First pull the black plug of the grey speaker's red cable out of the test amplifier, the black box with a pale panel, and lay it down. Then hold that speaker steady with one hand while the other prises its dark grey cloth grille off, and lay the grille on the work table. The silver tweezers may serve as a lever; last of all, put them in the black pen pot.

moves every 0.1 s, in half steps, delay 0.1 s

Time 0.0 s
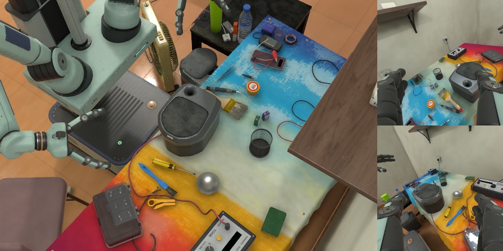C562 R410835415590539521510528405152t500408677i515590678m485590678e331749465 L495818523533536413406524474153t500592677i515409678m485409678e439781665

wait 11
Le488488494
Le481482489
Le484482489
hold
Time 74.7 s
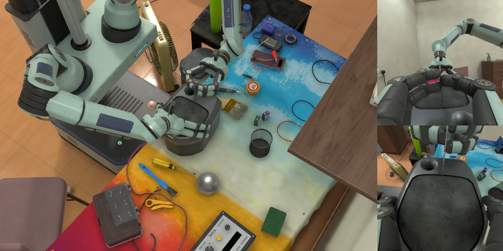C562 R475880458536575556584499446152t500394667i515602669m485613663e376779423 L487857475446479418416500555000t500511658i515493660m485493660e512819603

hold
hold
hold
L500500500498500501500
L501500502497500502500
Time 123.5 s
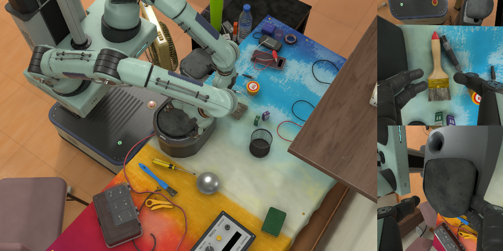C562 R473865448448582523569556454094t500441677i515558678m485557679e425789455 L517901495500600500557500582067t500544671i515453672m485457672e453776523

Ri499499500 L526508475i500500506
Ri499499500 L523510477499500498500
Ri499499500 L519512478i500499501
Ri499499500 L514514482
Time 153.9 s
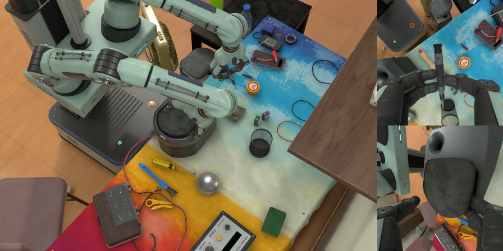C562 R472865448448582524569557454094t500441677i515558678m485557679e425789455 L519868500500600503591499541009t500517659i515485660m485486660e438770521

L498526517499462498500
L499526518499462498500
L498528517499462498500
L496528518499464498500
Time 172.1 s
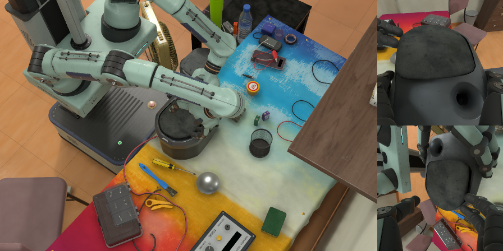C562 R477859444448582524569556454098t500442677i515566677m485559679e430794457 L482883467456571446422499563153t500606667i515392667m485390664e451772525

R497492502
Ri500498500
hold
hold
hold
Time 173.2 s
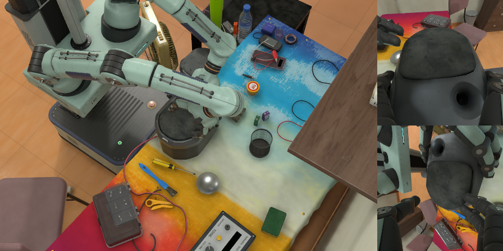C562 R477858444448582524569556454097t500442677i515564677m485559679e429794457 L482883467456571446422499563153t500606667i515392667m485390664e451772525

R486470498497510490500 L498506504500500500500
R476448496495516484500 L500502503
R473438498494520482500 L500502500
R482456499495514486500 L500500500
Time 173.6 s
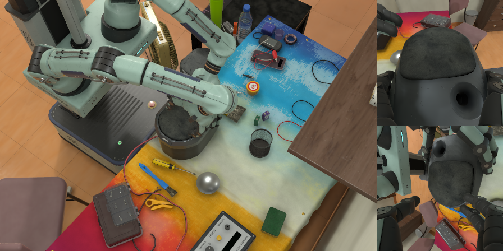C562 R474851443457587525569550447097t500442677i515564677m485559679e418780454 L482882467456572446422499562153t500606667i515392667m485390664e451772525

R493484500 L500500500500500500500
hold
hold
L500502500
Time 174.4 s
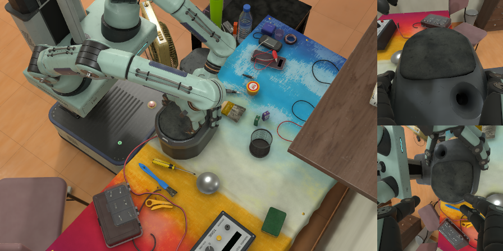C562 R471845443465589527567545441097t500442677i515564677m485559679e412775453 L482882467456572446422500563153t500607667i515392667m485390664e451772526

R461436482502534486500 Lt500500499i500499499m500499500
R463444481504536489500 Lt500500499i500499499
R464452480510536493500 Li500499499m500501500
R464458477512534496500 L501498502t500502498i500497497m500498499
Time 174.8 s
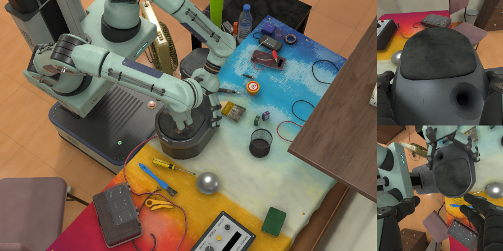C562 R464833440480591537554541427097t500442677i515564677m485559679e396765450 L482882467457572446422500562153t500609664i515390666m485387663e451772525

R466462476513534497500 L505486506t500508493i500491494m500494497e497496502
R466466476514534499500 L509470511t500510492i500492495m500493496
R466466476514534499500 L512452516t500508494i500495497
R466466476514536499500 L517442522t500503498m500498499
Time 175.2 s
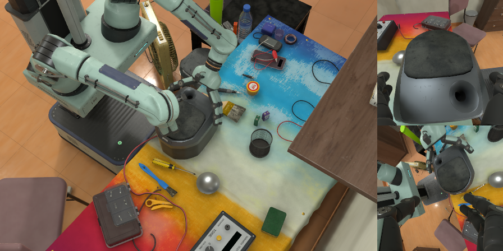C562 R457825435492587549535548420097t500442677i515564677m485559679e386762447 L484877469456572446422499562153t500617657i515383661m485382660e450769528

R467466477514536499500 L526436530
R467466477514534499500 L531434540m500501500
R467466477513534500500 L535440546e507474542
R467466477513534500500 L537446548e509480538
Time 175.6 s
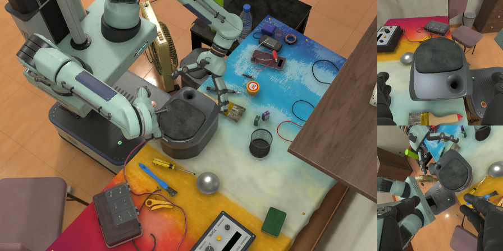C562 R450817429509581558512557419097t500442677i515564677m485559679e376759446 L491862478456572446422499562153t500618657i515383661m485384661e451763537

R464466477514534499500 L529460538e509486528
R464468477514534499500 L520472525m500498499
R466468476514534499500 L509486511
R467466477514534499500
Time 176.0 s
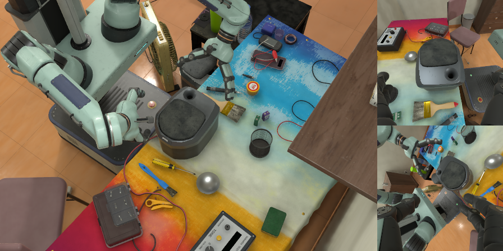C562 R444811425522575562495564424097t500442677i515564677m485559679e367756446 L494857483456572446422499562153t500618657i515383661m485383661e453760542

R467466477514536499500
R466466478514536499500
R467466480514534499500
R467466480513534500500
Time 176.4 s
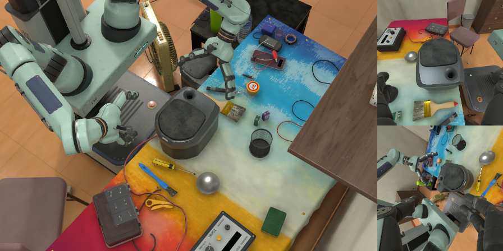C562 R436802420541568561475573436097t500442677i515564677m485559679e357753449 L494857483456572446422499563153t500618657i515383661m485382661e453760542

R467466480512534499500
R466466478513534497500
R466466478514534499500
R467468480514534499500
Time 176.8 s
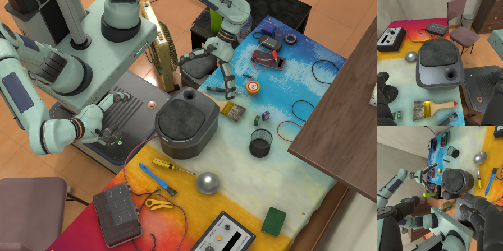C562 R431796416554562556463578450097t500442677i515564677m485559679e347751453 L494857483456572446422499563153t500618657i515383661m485382661e453760542

R468468482512532499500
R472470484512530499500
R480478487508522501500
R487486490506514501500
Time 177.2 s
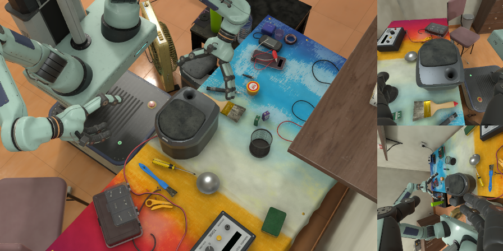C562 R425789412566558548453582466097t500442677i515564677m485559679e339749458 L494857483456572446422499563153t500618657i515383661m485382661e453760542

hold
R497498500502502499500
hold
hold
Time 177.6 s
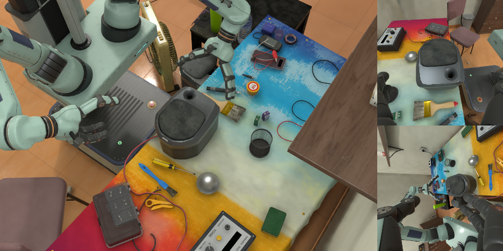C562 R424789411567557547453582468097t500442677i515564677m485559679e338749458 L494857483456572446422499562153t500618657i515383661m485382661e453760542

hold
Lt500499501i500501501m500501501
Lt500493507i500507506m500508506
Lt500484513i500517512m500517512
Lt500478517i500523515m500523515
Lt500480513i500521512m500521512
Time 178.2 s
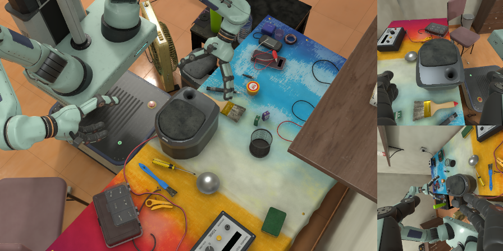C562 R424789412567557547453582468097t500442677i515564677m485559679e338749458 L494857483456572446422499562153t500601672i515400673m485400673e453760542

hold
hold
hold
Lm500501501
L495500504500502497500t500497501i500505501m500505501
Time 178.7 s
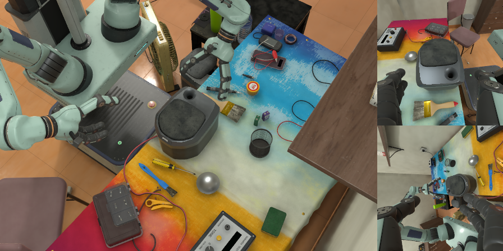C562 R424789412567557547453582468097t500442677i515564677m485559679e338749458 L494857483456572446422499562153t500592676i515409678m485409677e453760542

L488500507500508493500t500493500i500508500m500509500
R500500500 L477500513500516487500t500490500i500511500m500511500
L467500516502522483500t500489500i500511500m500511500
L459498519501526479500t500491500i500510500m500510500
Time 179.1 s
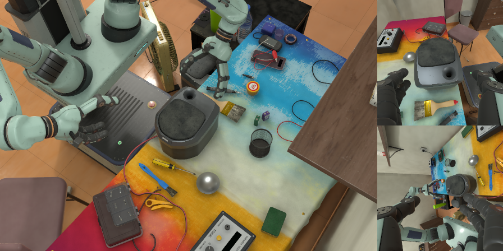C562 R424789411567557547453582468097t500442677i515564677m485559679e338749458 L490857485457575451429505570138t500581677i515421678m485421678e448758542

L456498521502530476500t500493500i500510500m500511500
L456498521503532475500t500494500i500511500m500511500
L456498521503530475500t500494500i500512500m500512500
L454500523502530476500t500493500i500512500m500512500e435484504
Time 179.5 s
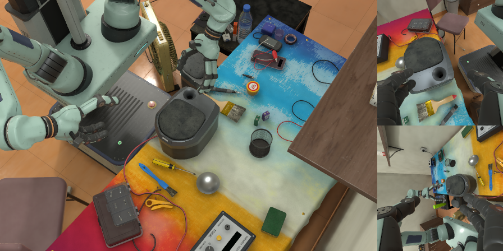C562 R424789411567557547453582468097t500442677i515564677m485559679e338749458 L482857489461582459445514582119t500574677i515432678m485433678e436754544

L454500523502530476500t500493499i500512500m500512500
L453500521504530476500t500492499i500511500m500511500
L453498521504532476500t500492500i500512500m500511500
L455500520503532478500t500491500i500512496m500512495
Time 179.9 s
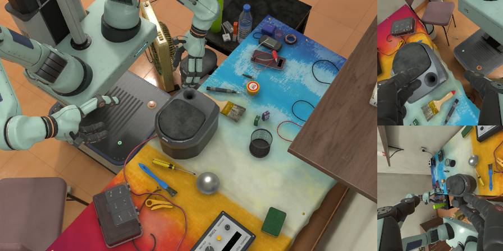C562 R424789411567557547453582468097t500442677i515564677m485559679e338749458 L473857494468589468467521592097t500565676i515446678m485446678e422751546

L457502516501532479500t500490500i500512491m500512490
L459504512501532479500t500490500i500511486m500512486
L459504509503534480500t500491500i500510486m500510487
L459506506504534482500t500490496i500510490m500510491
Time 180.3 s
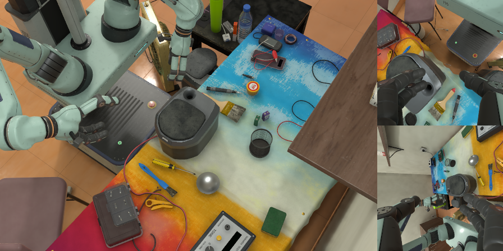C562 R424789411567557547453582468097t500442677i515564677m485559679e338749458 L464858498476594476494524597069t500553677i515462667m485462667e410749550

L460508503502536483500t500489490i500510495m500510495
L460508498502536483500t500489486i500510499m500510499
L462510497502536486500t500490486i500505500m500505500
L464510492503536488500t500490491i500505500m500505500
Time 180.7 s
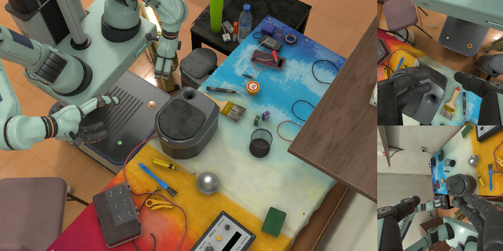C562 R424789412567557547453582468097t500442677i515564677m485559679e338749458 L455860498483597483522521595044t500539665i515473660m485474660e401749551

L465512491503536488500t500491496i500503500
L466512488503536488500t500493499
L465512487503538490500t500494500
L468512484503538490500t500494500i500501500
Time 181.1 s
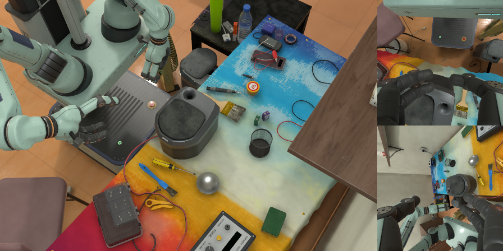C562 R424789411567557547453582468097t500442677i515564677m485559679e338749458 L448862496488599489548516586030t500529659i515477660m485477660e394751551

L469514483503538490500t500495498i500503499m500503499
L468516482504538492500t500499500i500501500m500501500
L468518482504538492500t500499499i500501499
L469522483502538493500t500500501i500499500m500499500
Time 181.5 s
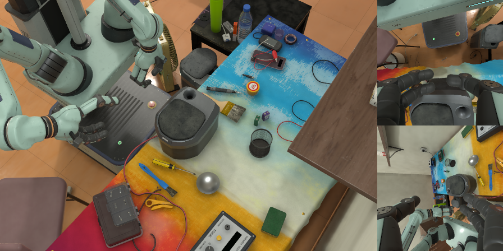C562 R424789411567557547453582468097t500442677i515564677m485559679e338749458 L442865493492599494571510570024t500524658i515478660m485479660e390753549

L469524483502538493500e491506492
L469528483502538493500m500499500e495506491
L471532482502536493500e500504490
L471540482502538493500
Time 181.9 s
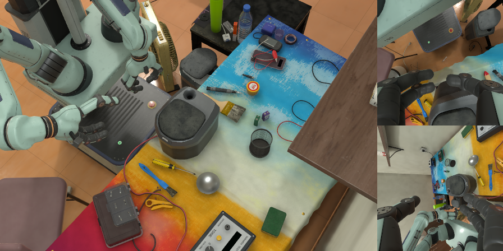C562 R424789411567557547453582468097t500442677i515564677m485559679e338749458 L435871489496600498588504547024t500524659i515478660m485478660e388754546

L471546482501538494500e482518473
L472560484499538496500e482526463
L475578484500538497500e493528455
L479594486499538498500
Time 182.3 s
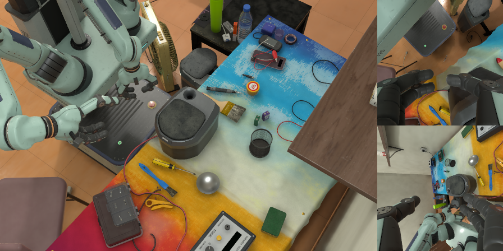C562 R424789411567557547453582468097t500442677i515564677m485559679e338749458 L429882485500600500598500521024t500524659i515478660m485478660e386759539

L479602486500538500500
L480602487500536500500
L482600486498534501500
L486584488498528501500
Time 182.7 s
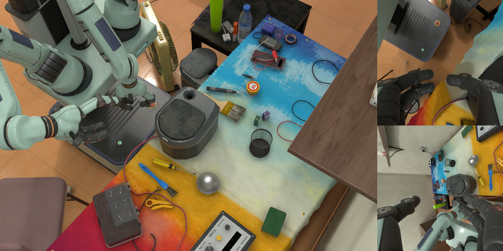C562 R424789411567557547453582468097t500442677i515564677m485559679e338749458 L425904482500600501600500494024t500524659i515478660m485478660e389768525

L490558493498520501500
L494532495497512500500
L496512498
L500502500
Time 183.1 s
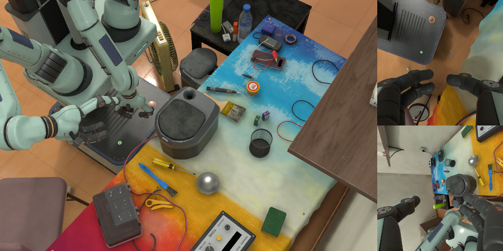C562 R424789411567557547453582468097t500442677i515564677m485559679e338749458 L423915481501600500598499481024t500524659i515478660m485478660e391772520

hold
hold
R500502500 L500502500
R500506500e498506501 L500506500e504506499
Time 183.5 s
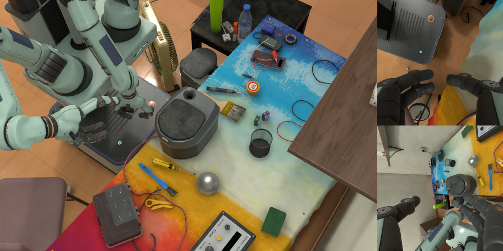C562 R424789411567557547453582468097t500442677i515564677m485559679e338749458 L423915481500600500598500481024t500524659i515478660m485478660e391772520

R500514500e498516501 L500514500e503514500
R500522500e498524501 L500522500e501524502
R501530502e498532501 L500530500e501532502
R501538502e498538501 L500536500e501538502
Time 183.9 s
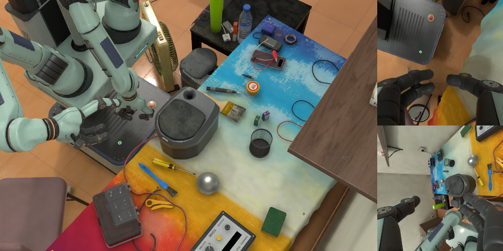C562 R424794412567557547453582468097t500442677i515564677m485559679e338754458 L423920481500600500598500481024t500524659i515478660m485478660e391777520

R500544500e498542501 L500544500e502544499
R500550500e498542501 L500550500e501548494
R500550500e500542503 L500552500e502548493
R500548500e500542503 L500548500e502546496
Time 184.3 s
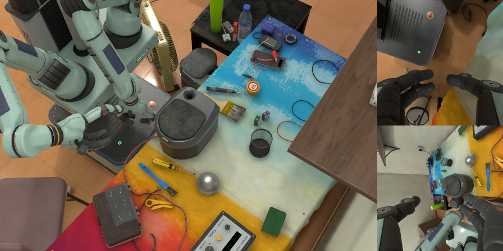C562 R424804411567557547453582468097t500442677i515564677m485559679e338763458 L423930481500600500598500481024t500524659i515478660m485478660e392786519

R500542500e498542501 L500542500e502542499
R500540500e498540501 L500540500e500542500
R500538500e500540503 L500538500e500540500
R501540502e500540503 L501540502e500542500
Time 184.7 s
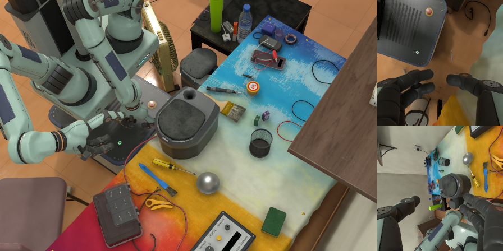C562 R424813412567557547453582468097t500442677i515564677m485559679e338771458 L423939481500600500598500481024t500524659i515478660m485478660e392795519

R500540500e498542501 L501540502e501540502
R500542500e498542501 L500542500e500542500
R500540500e500542503 L500542500e500542500
R500540500e500542503 L500540500e500542500
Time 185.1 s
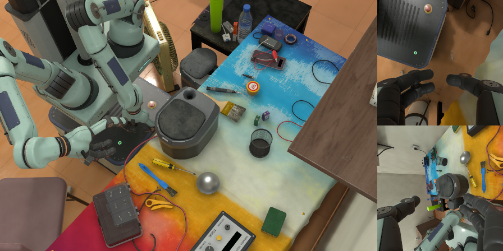C562 R424823412567557547453582468097t500442677i515564677m485559679e338780458 L423949481500600500598499481024t500524659i515478660m485478660e392804519

R500540500e498542501 L500538500e500540503
R500542500e498542501 L500542500e500542500
R500542500e500542503 L500544500e500544500
R501540502e500542503 L500542500e500542500
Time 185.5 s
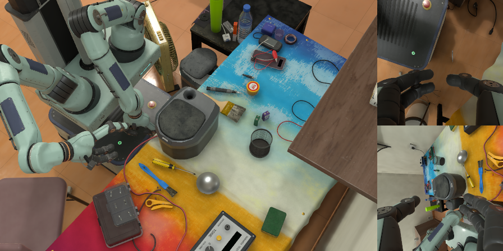C562 R424831411567557547453582468097t500442677i515564677m485559679e338789458 L423957481500600500598500481024t500524659i515478660m485478660e392813519

R500540500e498542501 L500538500e500540503
R500542500e498542501 L500542500e500542500
R500542500e498542501 L500542500e500544500
R501540502e500542503 L500540500e500542500
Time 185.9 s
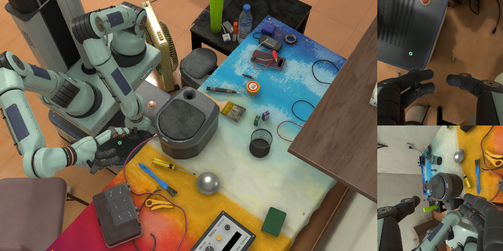C562 R424839412567557547453582468097t500442677i515564677m485559679e338798458 L423965481500600500598500481024t500524659i515478660m485478660e392822519

R500542500e500542503 L500540500e500542500
R500544500e500542500 L500544500e502544499
R500542500e500542500 L500542500e500542500
R500540500e498542501 L500540500e500542500
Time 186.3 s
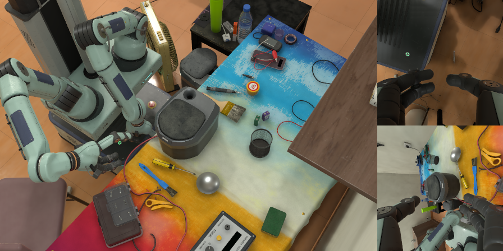C562 R424848411567557547453582468097t500442677i515564677m485559679e338807458 L423974480500600500598500481024t500524659i515478660m485478660e392831519

R500538500e498542501 L501540502e500540500
R499542498e500542503 L501542502e502542499
R500540500e500542503 L500540500e500542500
R501542502e500542503 L498542501e500542500
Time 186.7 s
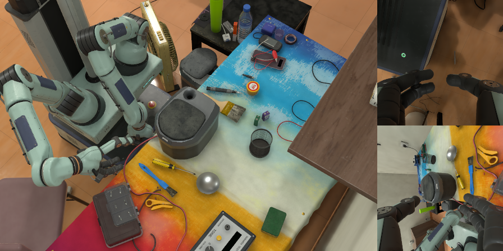C562 R424857412567557547453582468097t500442677i515564677m485559679e338816458 L423983481500600500598500481024t500524659i515478660m485478660e392839519

R500540500e498542501 L500540500e500542500
R501542502e498542501 L500542500e500542500
R500542500e498542501 L500542500e500542500
R500538500e501542502 L500540500e498542501
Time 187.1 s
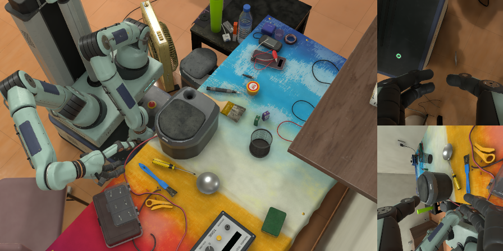C562 R424866412567557547453582468097t500442677i515564677m485559679e338825458 L423992481500600500598500481024t500524659i515478660m485478660e392848519

R500532500e501542502 L500532500e498538507
R500524500e500536503 L500522500e498530507
R500516500e498522501 L500516500e498518504
R500508500e498508501 Le500508500
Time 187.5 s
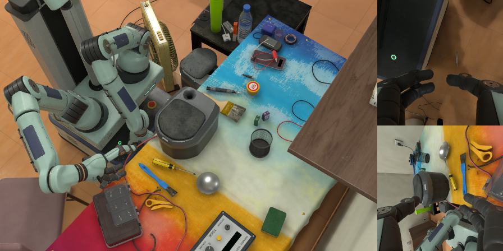C562 R424871411567557547453582468097t500442677i515564677m485559679e338832458 L423997481500600500598500481024t500524659i515478660m485478660e391854520

hold
hold
L504516495
L507534487
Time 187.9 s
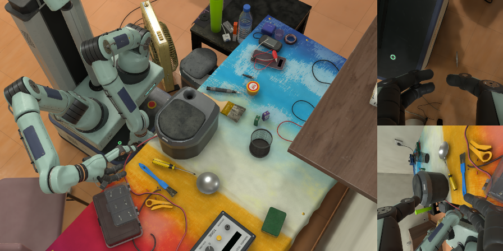C562 R424871412567557547453582468097t500442677i515564677m485559679e338832458 L423998480500600500598499481024t500524659i515478660m485478660e392855519

L513558477
L515574473501498502500
L515588473
L513594477
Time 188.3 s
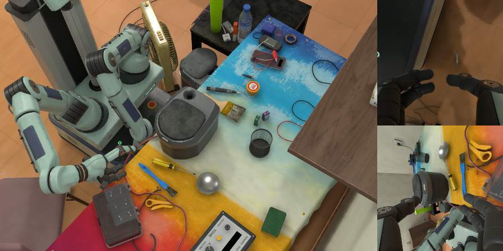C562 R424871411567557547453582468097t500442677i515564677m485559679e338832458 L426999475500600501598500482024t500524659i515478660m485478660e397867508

L510598487
L508600494
L506600498
L506600498
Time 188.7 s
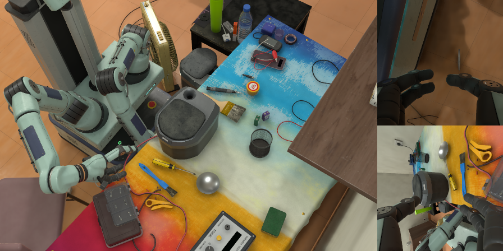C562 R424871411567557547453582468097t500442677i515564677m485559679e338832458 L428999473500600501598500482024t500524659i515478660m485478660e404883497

L504600499
L507600500
L520596497
L534590494
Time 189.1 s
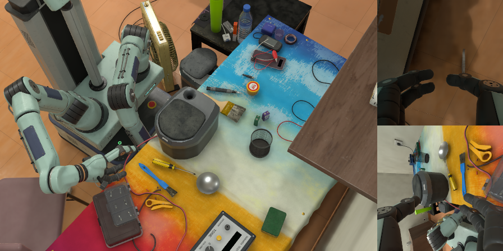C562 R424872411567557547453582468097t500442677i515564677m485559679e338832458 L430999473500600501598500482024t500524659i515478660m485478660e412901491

L545578493e569568487
L548564493e565560493
L542544493e546542497
L530528497e527528499
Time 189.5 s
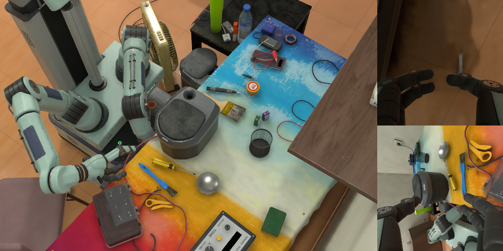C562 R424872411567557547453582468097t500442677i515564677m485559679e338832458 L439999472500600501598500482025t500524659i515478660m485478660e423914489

L516512498e516510501
Le506500501
hold
hold
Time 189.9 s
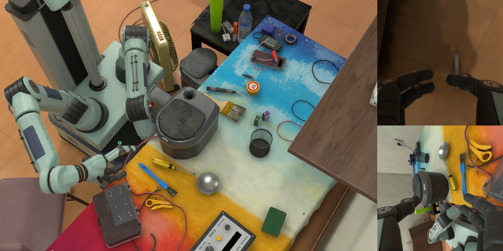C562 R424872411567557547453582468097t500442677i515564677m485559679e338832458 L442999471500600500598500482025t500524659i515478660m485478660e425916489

hold
Le494502499
Le483506498
Le473504498
Le470506498
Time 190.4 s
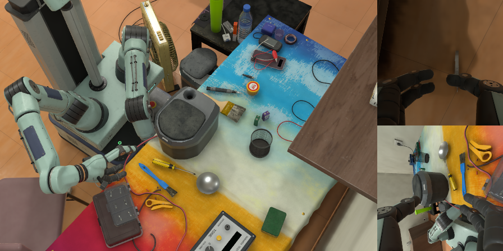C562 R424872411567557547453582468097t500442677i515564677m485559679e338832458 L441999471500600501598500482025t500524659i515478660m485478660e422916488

Le466506498
Le460514498
Le459514499
Le457512500
